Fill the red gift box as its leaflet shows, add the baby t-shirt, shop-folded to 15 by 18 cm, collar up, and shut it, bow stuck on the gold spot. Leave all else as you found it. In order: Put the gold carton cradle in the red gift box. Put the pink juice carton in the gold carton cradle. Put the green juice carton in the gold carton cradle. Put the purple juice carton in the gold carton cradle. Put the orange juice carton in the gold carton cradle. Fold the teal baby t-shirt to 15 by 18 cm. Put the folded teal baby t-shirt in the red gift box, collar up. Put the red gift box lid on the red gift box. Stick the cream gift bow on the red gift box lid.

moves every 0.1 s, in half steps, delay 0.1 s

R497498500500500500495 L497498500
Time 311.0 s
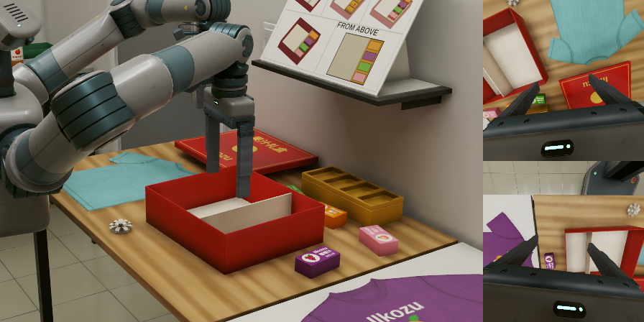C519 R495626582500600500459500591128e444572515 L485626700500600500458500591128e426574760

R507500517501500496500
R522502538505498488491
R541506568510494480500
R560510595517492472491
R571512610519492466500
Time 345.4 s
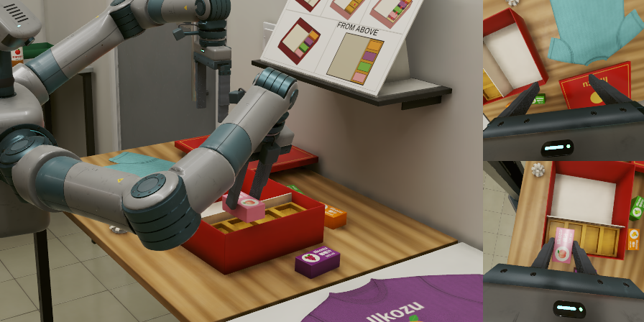C519 R499643600480594529582500558046e467612516 L485626700500600500458500591128e426574760

R454518513
R469524508
R483526504
R490528502
R494524500
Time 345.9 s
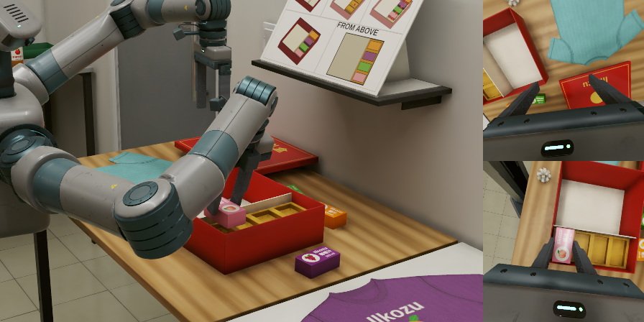C519 R492649601479593529581500559046e465614514 L485626700500600500458500591128e426574760

R496518502
R497510500
hold
hold
hold
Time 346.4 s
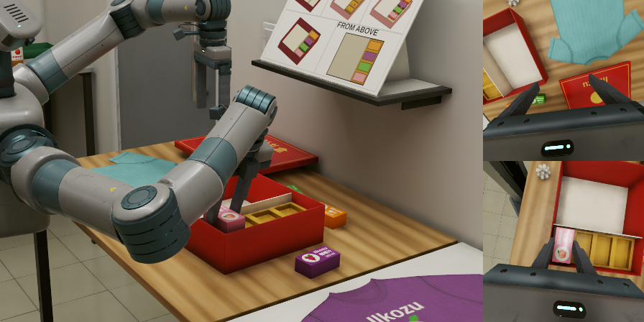C519 R492652601479593529581500559046e464615513 L485626700500600500458500591128e426574760

hold
R497496503
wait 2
R499500502
hold
R500504500
R499506502
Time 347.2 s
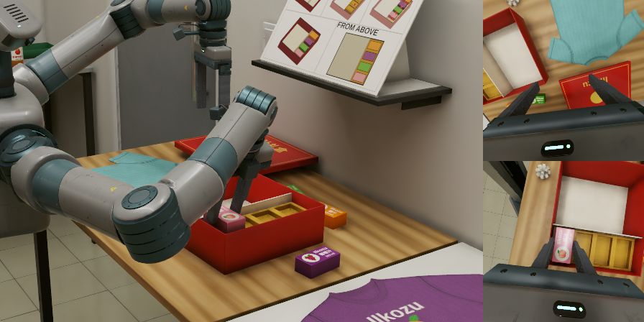C519 R493652601479593529581500559046e464616513 L485626700500600500458500591128e426574760

R499510502
R497512500
R497516500500502500500
R497518500
R497518500
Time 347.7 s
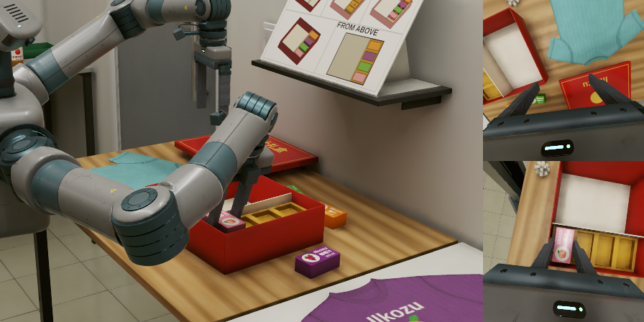C519 R493655601479593529581500558046e464616513 L485626700500600500458500591128e426574760

R497516500
R499510502
hold
hold
R499500502500500500504
hold
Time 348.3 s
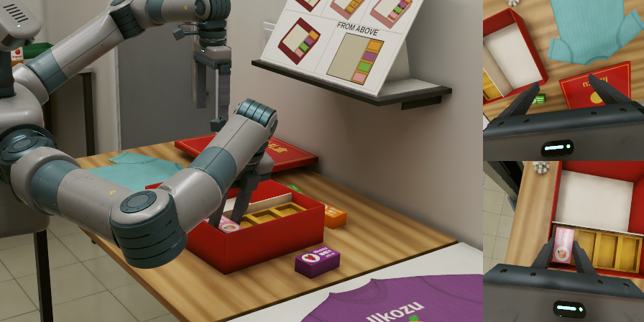C519 R493658601479593529581500558046e464617512 L485626700500600500458500591128e426574760

R497498503
hold
hold
hold
R499498502
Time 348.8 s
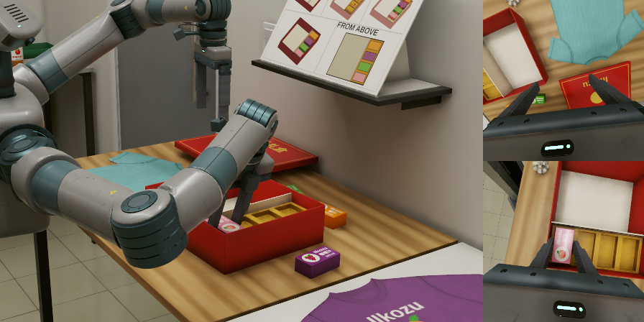C519 R493658602479593529581500558050e464617512 L485626700500600500458500591128e426574760

hold
hold
R497498500
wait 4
R499498502
hold
hold
R499488502
R497478500
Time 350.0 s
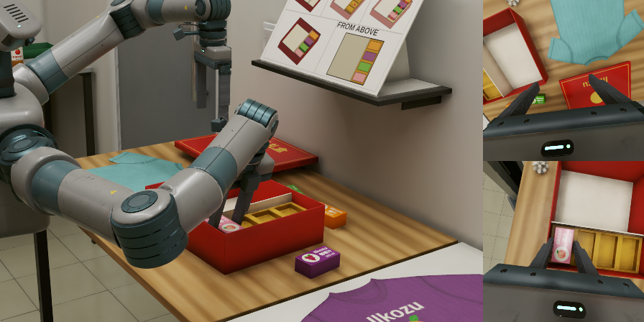C519 R493658602479593529581500558050e464617512 L485626700500600500458500591128e426574760

R499466502
R497460503500500500505
R501456511502500501500
R504456525503502503510
R514456560509506508500e538474536
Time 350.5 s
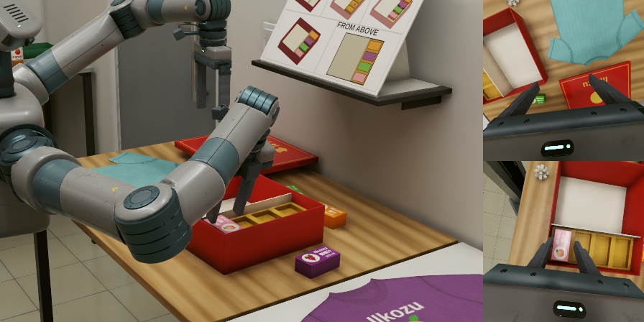C519 R494650603478593530582500558064e466615515 L485626700500600500458500591128e426574760

R523460592516512512506
R532468616519514512500
R538476624522514509500
R542484625523512501500
R546492623525512496500
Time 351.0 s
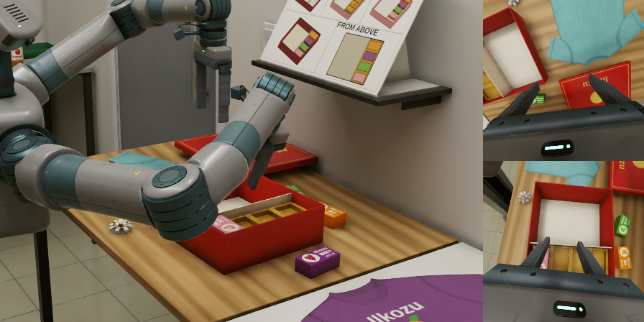C519 R500644623475587542586500551070e475611523 L485626701500600500458500591128e426574760

R549494623526514491500e540496548
R554496627529516488503
R555496628529516485500
R556498627529514485500
R557498620527514487500
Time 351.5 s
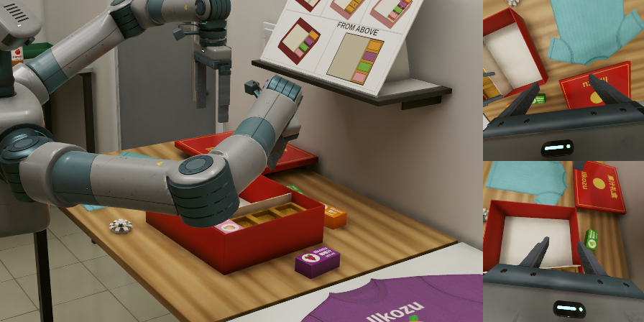C519 R512643653487578562590484540073e486611537 L485626700500600500458500591128e426574760

R555500610525512487500
R553502594521512489500e530508548
R549502580516510490500
R545504561514508493500
R540508546
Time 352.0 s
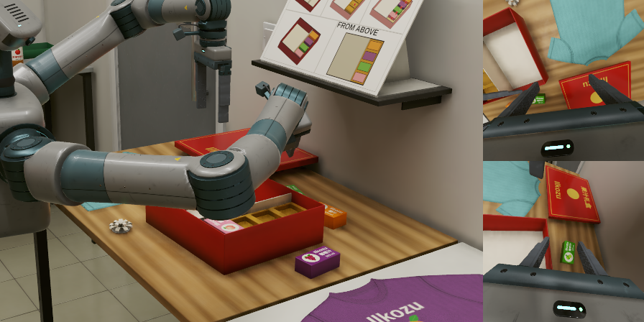C519 R524644673496569573591473530073e492612547 L485626700500600500458500591128e426574760

R536520532503504500500
R531530525499502504500
R527540521496502507500
R524550518494502510500
R519558514491500513500
